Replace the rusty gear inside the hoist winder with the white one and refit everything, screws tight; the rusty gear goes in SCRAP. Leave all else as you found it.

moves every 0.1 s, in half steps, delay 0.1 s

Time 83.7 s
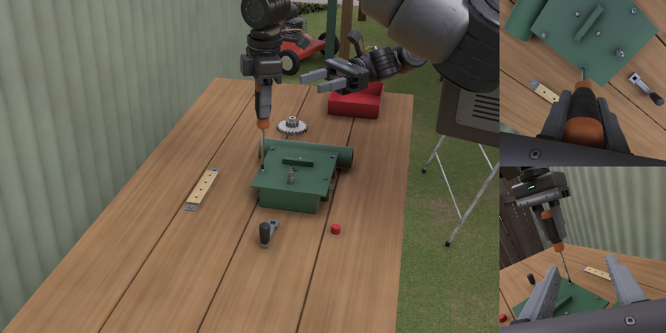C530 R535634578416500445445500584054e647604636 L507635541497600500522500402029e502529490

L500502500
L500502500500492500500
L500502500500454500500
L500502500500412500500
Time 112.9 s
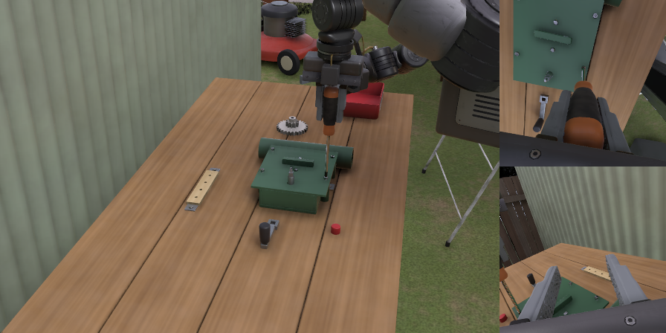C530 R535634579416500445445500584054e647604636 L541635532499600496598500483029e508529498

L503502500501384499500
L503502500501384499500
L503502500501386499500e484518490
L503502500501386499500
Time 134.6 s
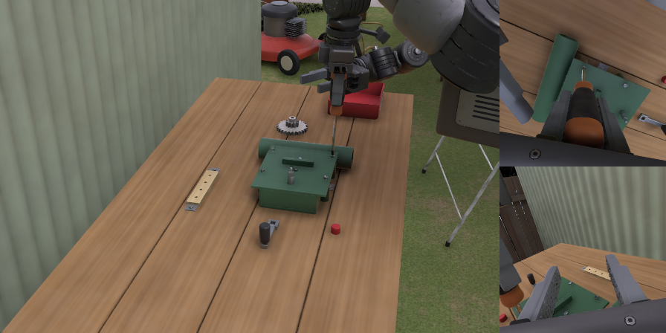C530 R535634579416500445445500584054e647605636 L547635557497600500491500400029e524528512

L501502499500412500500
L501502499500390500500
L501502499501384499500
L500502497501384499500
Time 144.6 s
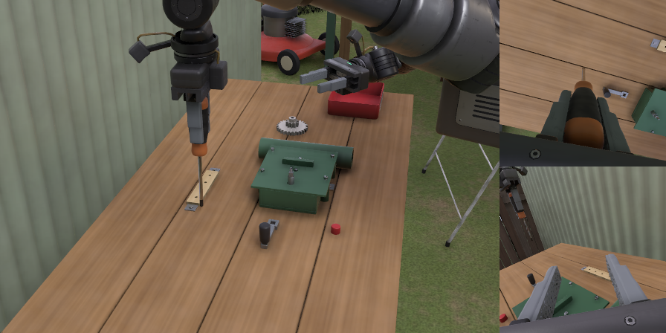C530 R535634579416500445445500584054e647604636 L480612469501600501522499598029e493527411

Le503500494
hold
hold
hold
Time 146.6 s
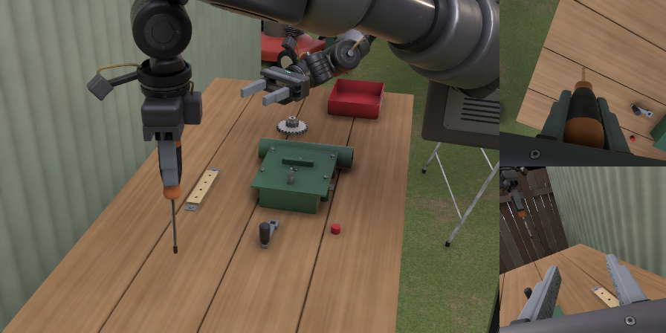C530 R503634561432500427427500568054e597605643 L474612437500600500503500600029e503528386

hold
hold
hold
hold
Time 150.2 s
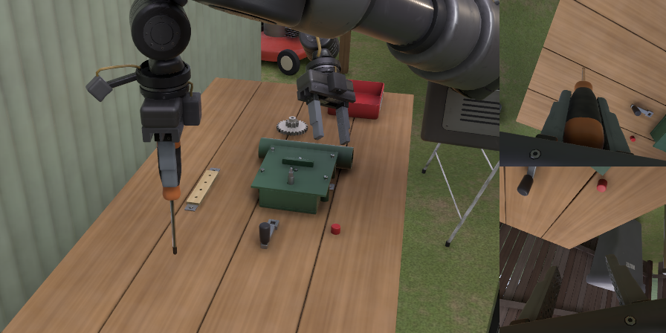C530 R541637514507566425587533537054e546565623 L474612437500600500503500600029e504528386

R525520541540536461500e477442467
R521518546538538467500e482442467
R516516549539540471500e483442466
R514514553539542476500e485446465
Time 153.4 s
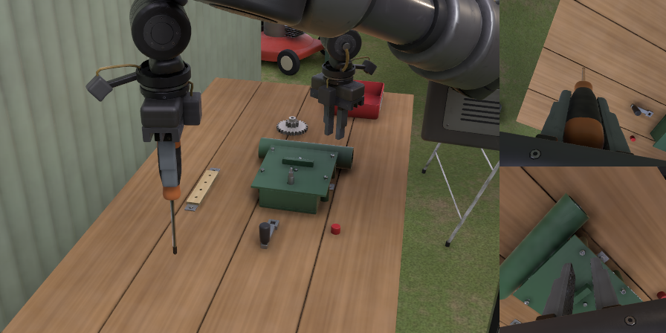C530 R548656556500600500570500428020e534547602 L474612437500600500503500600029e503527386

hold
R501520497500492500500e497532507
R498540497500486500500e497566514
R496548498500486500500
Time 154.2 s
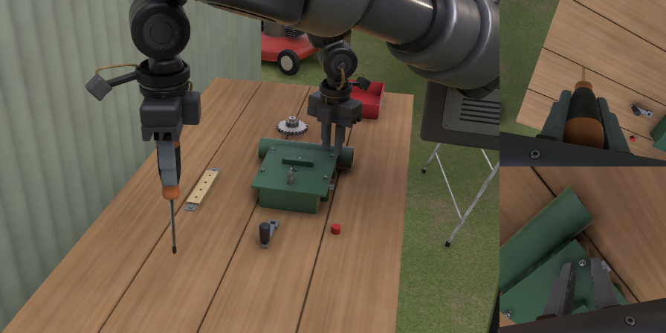C530 R547666556500600500577500437020e533561603 L474612438500600500503500600029e504527386

R500508500e505524511
hold
hold
hold
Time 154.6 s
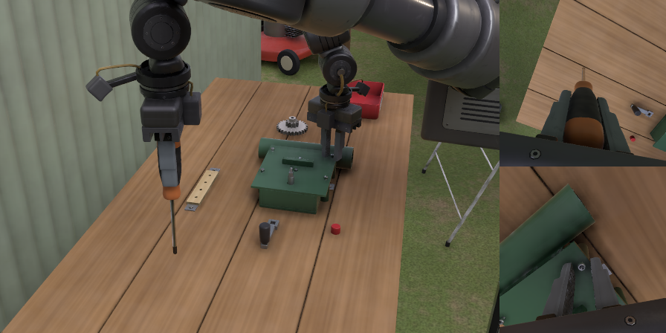C530 R547669556500600500578500437020e534566605 L474612437500600500503500600029e503527386

R503500501500500500480
hold
R501500502
hold
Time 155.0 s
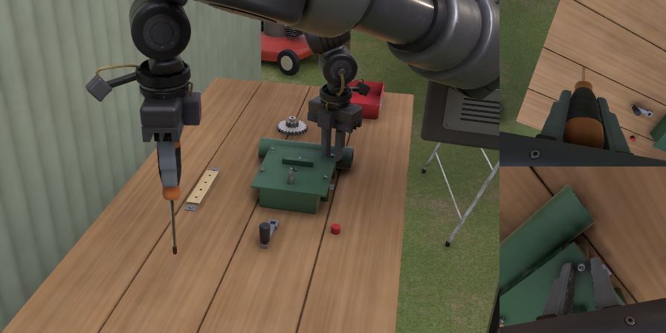C530 R547669556500600500578500437015e534566606 L474612437500600500503500600029e503527386

hold
hold
hold
hold
R502500499500454500500
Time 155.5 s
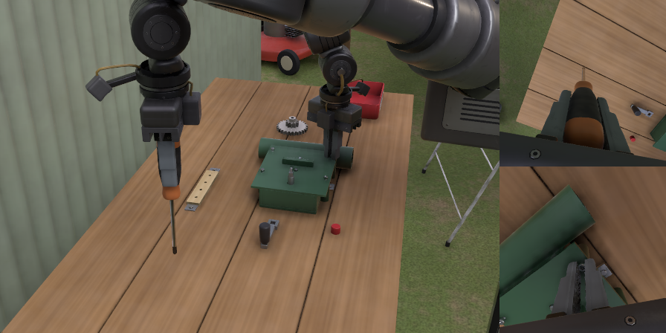C530 R547669556500600500578500437008e534566606 L474612437500600500503500600029e503527386

R503500498500406500500
R503500498500388500500
R504498500500388500500e498496497
R504498500500386500500
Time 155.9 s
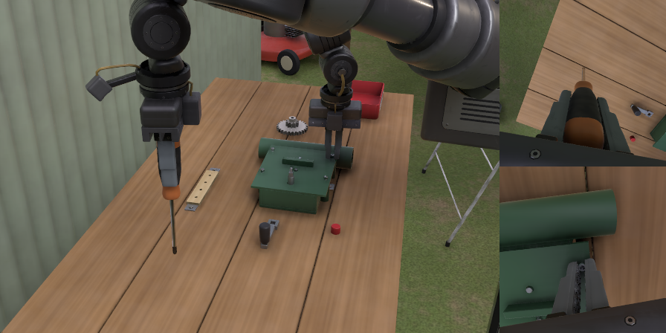C530 R547669556500600500600500496008e534567606 L474612437500600500503500600029e503527386

R503498501500384500500
R503498501500386500500e499498503
R503498501500386500500
R503498501500386500500
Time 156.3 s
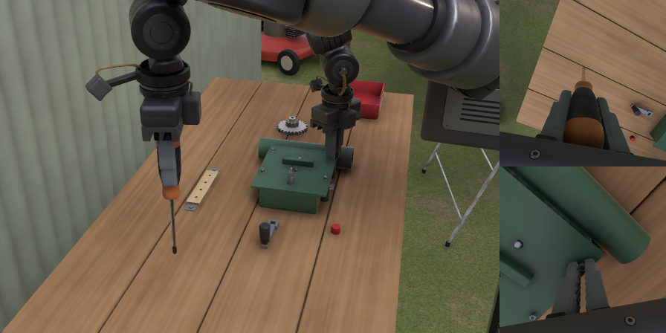C530 R548669556500600500570500571008e534567606 L474611437500600500503500600029e503527386

R502498503500386500500e500496504
R502500503500386500500
R501500502500386500500
R499498503500386500500
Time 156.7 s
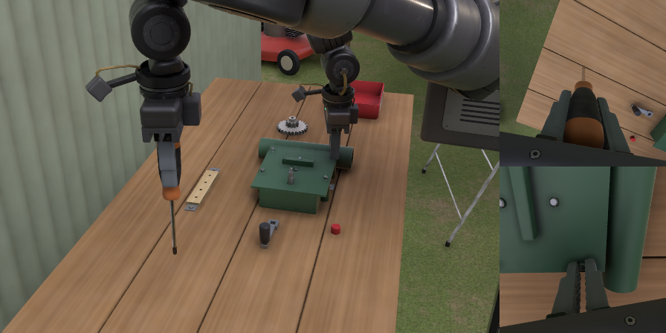C530 R548669556500600500494500600008e534566606 L474612437500600500503500600029e504528386

R499500503500386500500e499496503
R499500503500386500500
R498500501500384500500
R498500501500386500500
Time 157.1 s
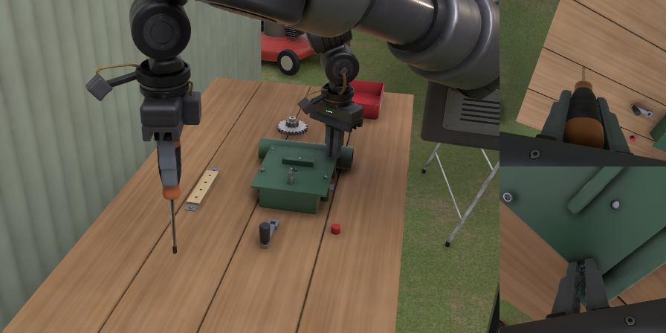C530 R548668557500600500429500570008e535566607 L474612437500600500503500600029e503527386

R498500501500386500500e499498503
R498500501500386500500
R497498499500386500500
R497498499500386500500e500496500 Le500500500
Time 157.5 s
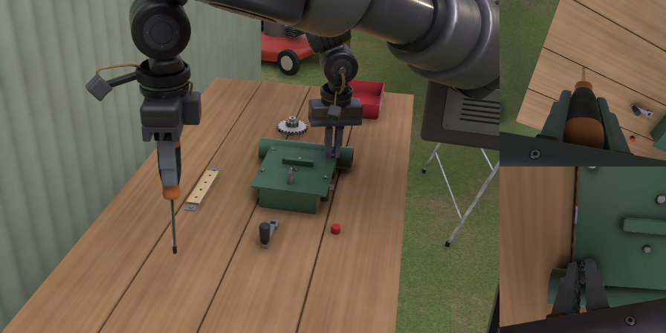C530 R547668557500600500400500494008e535566607 L474612437500600500503500600029e503527386

R497496499500396500500
R499484498500458500500
R497470499500524500500
R484456501500562500500
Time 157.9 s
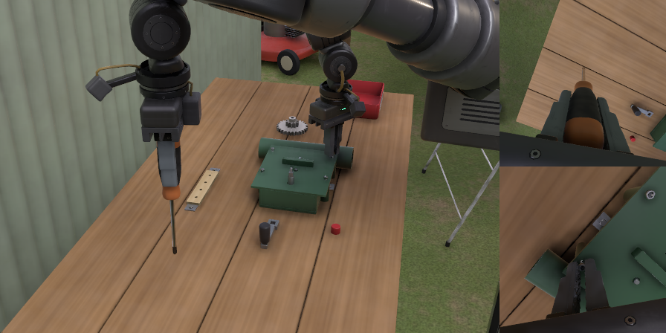C530 R547666557500600500420500440008e535565607 L474612437500600500503500600029e503527386

R465450500500572500500e505442504
R433462502500582500500e504450500
R404480500500588500500
R389492503500590500500
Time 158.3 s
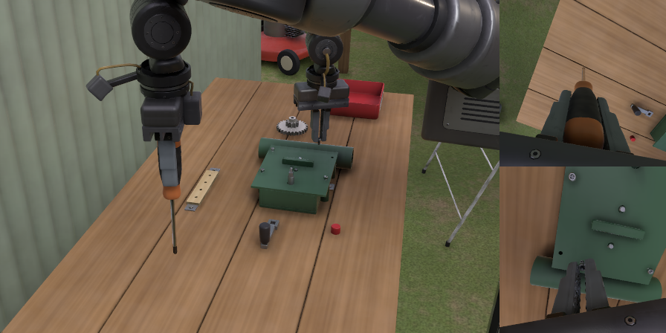C530 R536658557500600500400500491008e536555607 L474612437500600500503500600029e503527386

R386496502500586500500
R388500501500584500500
R388500501501582502500
R388500501501584502500
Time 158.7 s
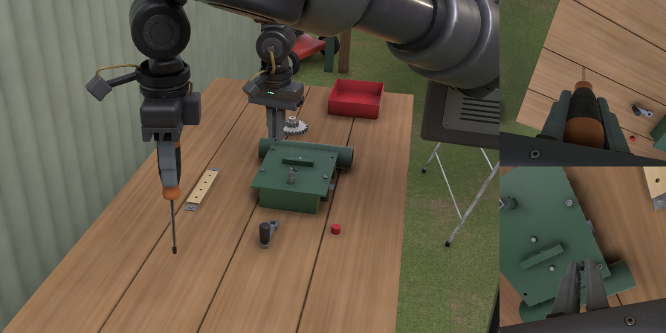C530 R512657557501600500415501552008e534555605 L474612437500600500503500600029e503527386

R388502501501584502500
R388508501501590502500
R395518501501592502500
R414542501501594502500
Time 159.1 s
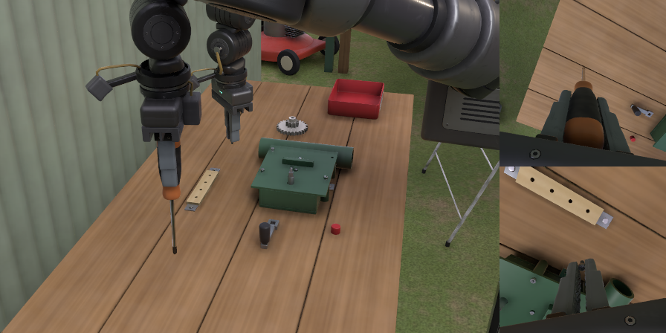C530 R492658557501600500455501589008e530560596 L474612437500600500503500600029e503527386

R442564501501590502500
R471568502501572502500
R491560501501550502500
R501536502501526502500
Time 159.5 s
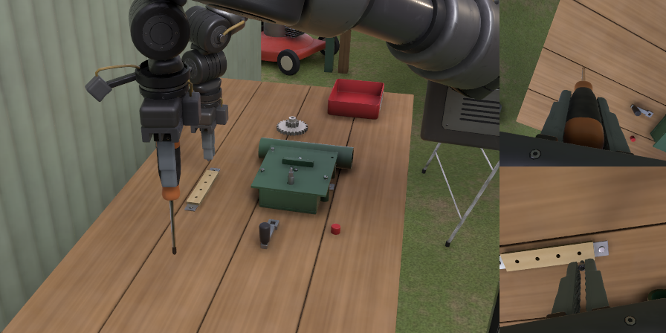C530 R478670557501600499521500598008e526573584 L474612437500600500503500600029e503527386

hold
hold
hold
R502510492
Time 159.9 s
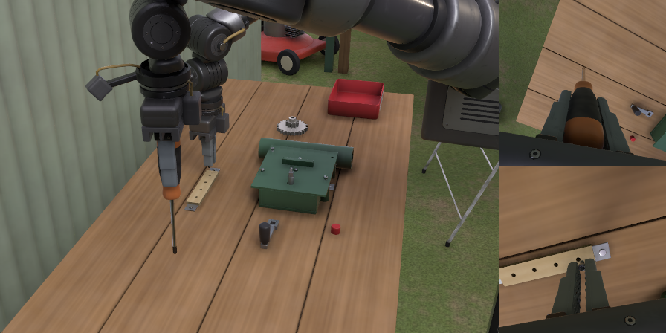C530 R478673558500600500529500596008e526577584 L474612437500600500503500600029e503527386

R503522486
R503524489
R502518496
R501510502
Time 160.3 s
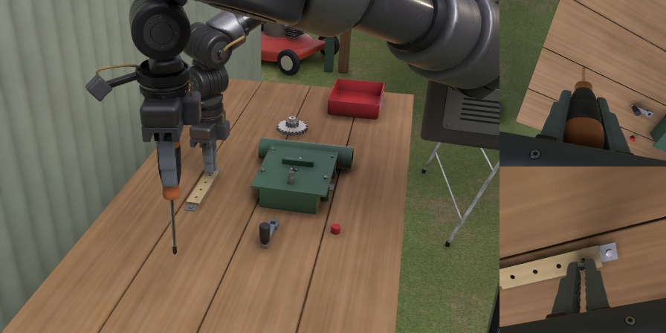C530 R478677555500600500528500596008e526580582 L474612437500600500503500600029e503527386

R501504502
hold
hold
R501500502
R501496502
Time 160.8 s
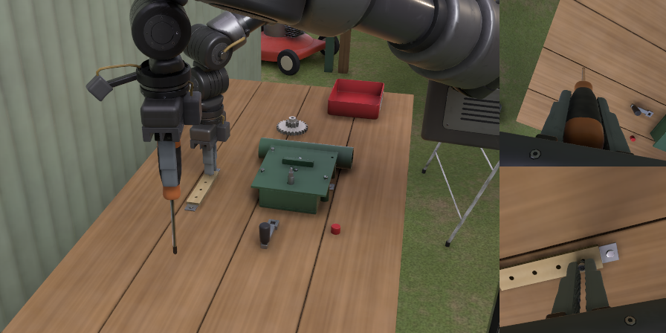C530 R478677555500600500528500596008e526580582 L474612437500600500503500600029e503527386

R501494502
R501496502
R501502502
R501508502
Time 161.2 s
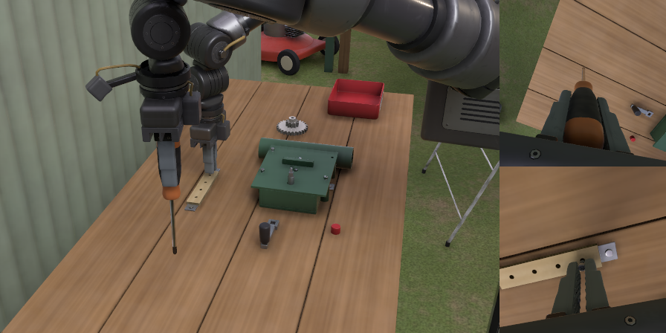C530 R478677556500600500528500596008e526580582 L474612437500600500503500600029e503527386

R500508500
hold
hold
hold
R500504500
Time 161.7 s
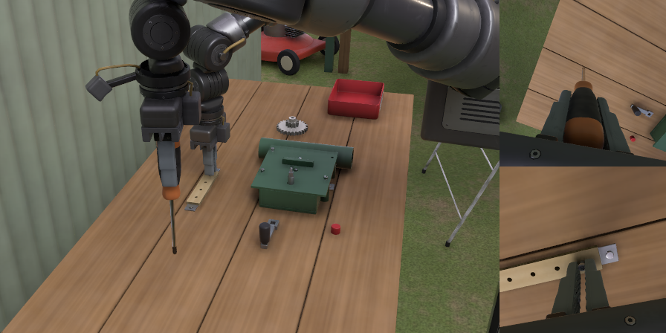C530 R478678556500600500528500596008e526581582 L474612437500600500503500600029e503527386

R500508500500500500512
hold
hold
hold
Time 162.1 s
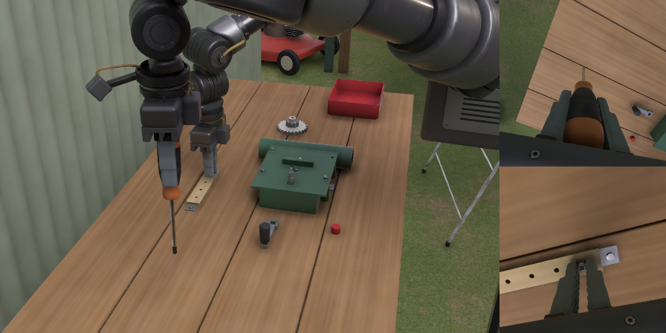C530 R478679556500600500528500596010e526582581 L474612437500600500503500600029e503527386

R501496502501502502500
R501486502500514500500
R500470500500526500500
R500452500500532500500
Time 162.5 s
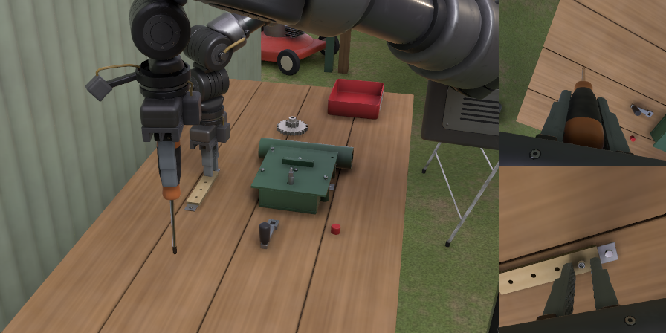C530 R478677556500600500534500594020e526581582 L474612437500600500503500600029e503527386

R502436499500536500500e496458517
R506420499500542500500e498434520
R516410495500550500500e500418523
R544424484500556500500e506426529
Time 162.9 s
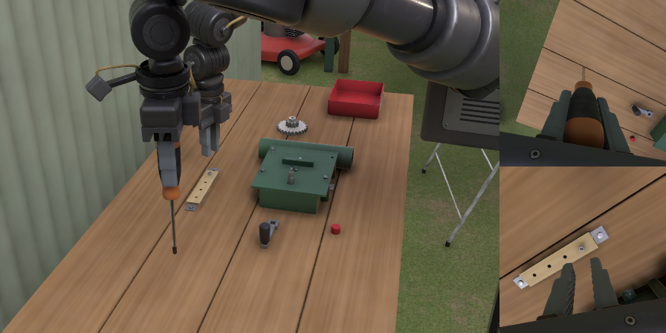C530 R479662556499600500560500580020e526572586 L474612437500600500503500600029e503527386

R575450470499560498500e512444535 Le498502501
R593476464499558498500e513468532
R599494462499554498500e511486526
R598494461499552498500e507482515
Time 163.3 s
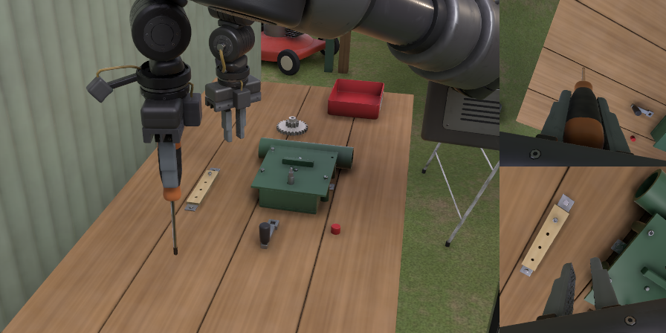C530 R495653549500600500587500549020e528560593 L474612437500600500503500600029e503528386

R601500461499552498500e503496505
R600500460499550498500e500508500
R600502460499550498500e495496484
R600504460501552497500e489492471
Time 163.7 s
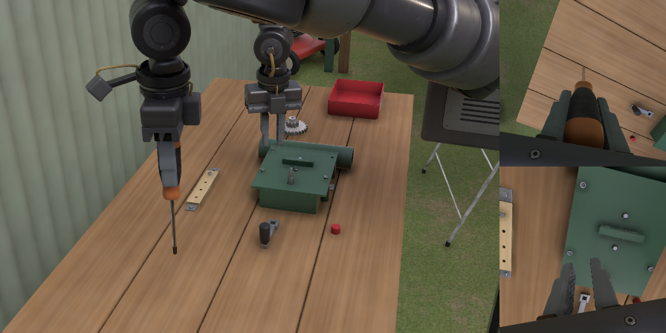C530 R516653541500600500599500514020e529559595 L474612437500600500503500600029e503528386

R598508461501554497500e487510468
R596522462499558498500e486530459
R585536466500560500500e483528449
R556552480499552498500e486530455
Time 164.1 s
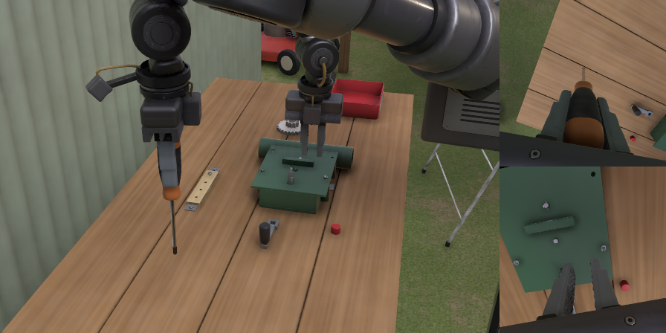C530 R536656533500600500596500474020e527560588 L474612437500600500503500600029e503528386

R524560493499538498500e495540480
R503550498500524500500
R500536500500514500500
R498518501
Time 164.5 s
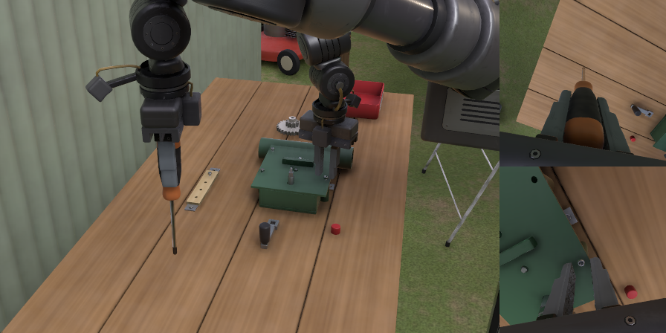C530 R541666531500600500587500452020e525568582 L474612437500600500503500600029e503528386

R500508500500502500480
R500502500500500500500
hold
hold
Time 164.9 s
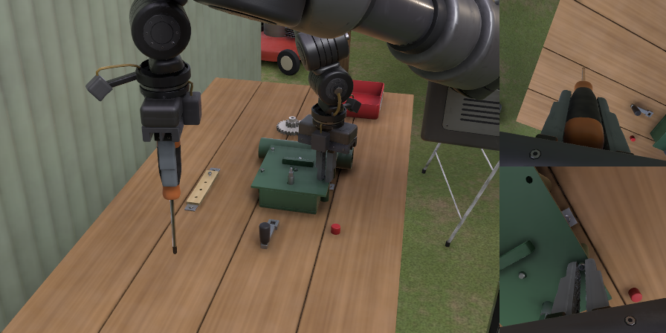C530 R541669531500600500586500449008e525570582 L474612437500600500503500600029e503528386

hold
hold
R502500499500454500500
R503498498500406500500
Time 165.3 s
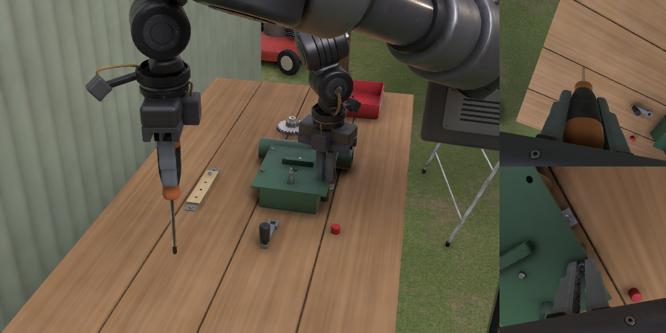C530 R541669531500600500588500452008e525570582 L474612437500600500503500600029e503528386

R504498500500388500500e497488495
R504498500500386500500
R504498500500386500500
R503498501500384500500e499486494
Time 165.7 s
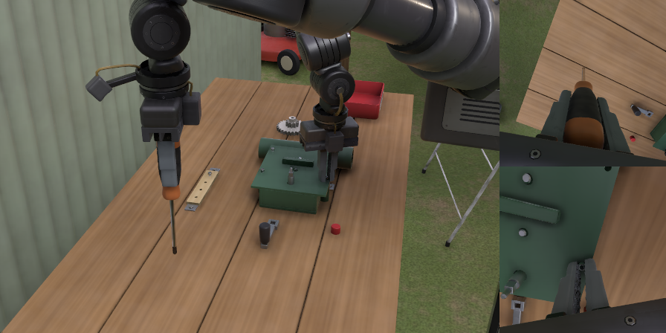C530 R541669531500600500595500531008e525569581 L474612437500600500503500600029e503528386

R504498502500386500500
R504498502500386500500
R502498503500386500500
R502498503500384500500e498486497
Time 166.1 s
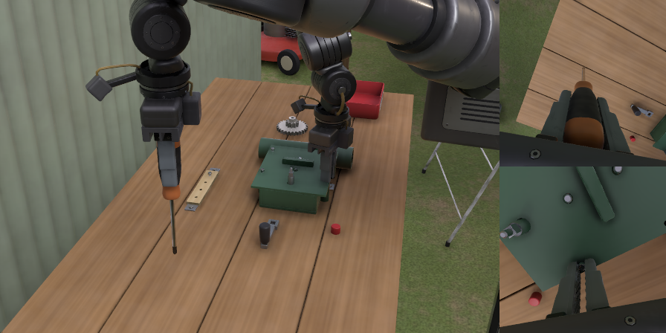C530 R542669532500600500541500591008e525567580 L474612437500600500503500600029e503528386

R502500503500386500500
R501500502500384500500
R499500503500386500500
R499500503500386500500e499486494
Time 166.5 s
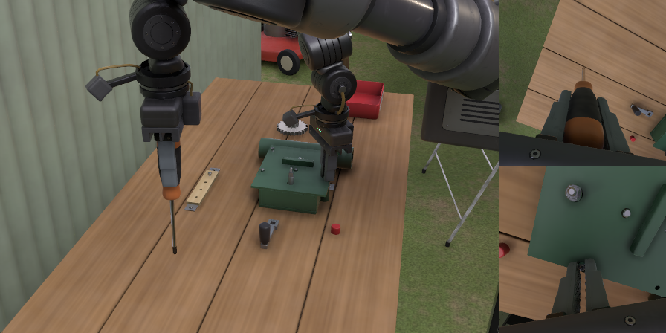C530 R542669532500600500470500595008e524565579 L474612437500600500503500600029e503528386

R497498502500386500500
R497498502500386500500
R498500501500386500500
R498500501500386500500
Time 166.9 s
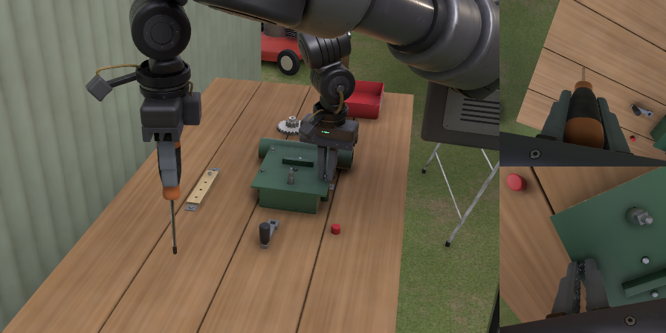C530 R541668533500600500405500532008e524562579 L474612437500600500503500600029e503528386

R497500499500384500500e498490489
R497500499500384500500
R497500499500386500500
R499496498500398500500
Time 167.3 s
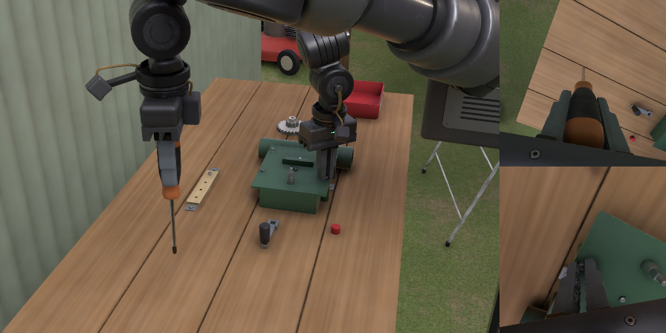C530 R541668533500600500413500450008e524561578 L474612437500600500503500600029e503527386

R499484498500456500500
R499468498500518500500e502468496
R500450500500550500500e506452501
R495440503500556500500e510442508
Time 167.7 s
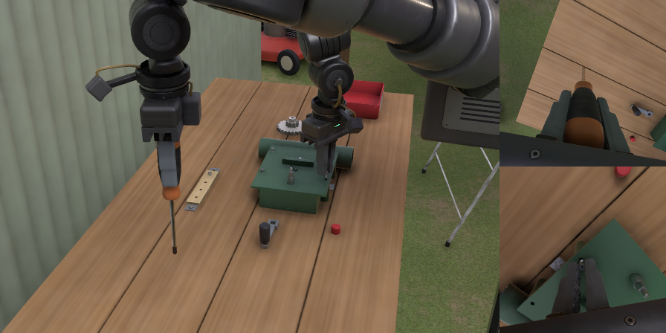C530 R540664532500600500424500435008e524557577 L474612437500600500503500600029e503528386

R468438508500570500500e514440522
R435446517500586500500e517450539
R410464522499590498500e516470542
R398482525499588498500
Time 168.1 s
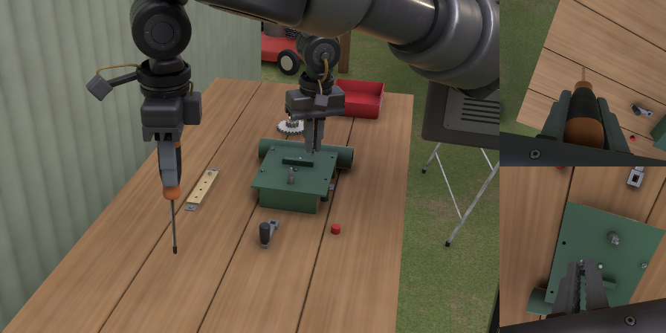C530 R531652535500600500401500484008e527545582 L474612437500600500503500600029e503528386

R392494527500582500500
R392498527501580502500
R394500526501578502500
R392502527501578502500
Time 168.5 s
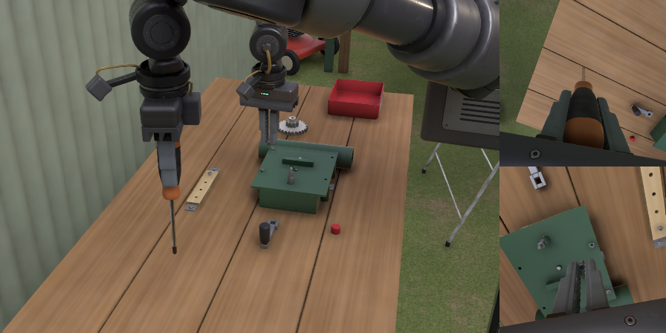C530 R511650539501600500407501537008e528545587 L474612437500600500503500600029e503528386

R390504528501580502500
R394510526501584502500
R401526523501588502500
R417546518501592502500
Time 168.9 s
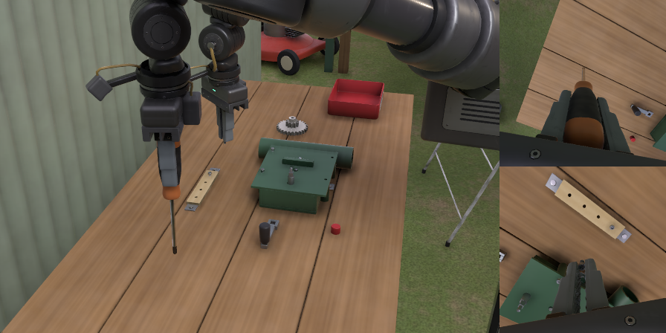C530 R488651545501600500444500583008e526552584 L474612437500600500503500600029e503528386

R449576513501588502500
R482596504501578502500
R500590500501562502500
R502566499501544502500
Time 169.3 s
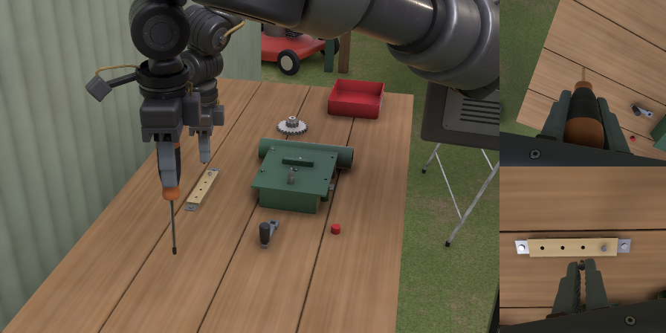C530 R476668548501600500510500599008e524569576 L474612437500600500503500600029e503528386

R502534499501524502500
hold
hold
hold
